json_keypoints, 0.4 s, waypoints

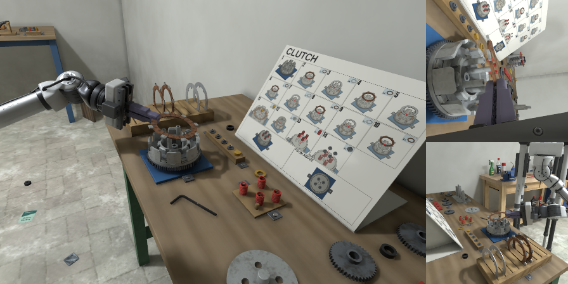R 575 -155 114, 4 -98 -21, 1 -21 98, 2. Base. Camera 71 -459 392, 83 25 -51, 31 -95 5
{"arm": {"points": [570.1, -37.8, 138.8, 574.5, -152.8, 103.0, 574.8, -157.4, 124.8]}, "base": [0.0, 0.0, 0.000]}

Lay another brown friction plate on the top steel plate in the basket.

{"arm": {"points": [569.7, -38.1, 115.8, 574.2, -153.4, 81.1, 574.4, -157.5, 100.7]}}
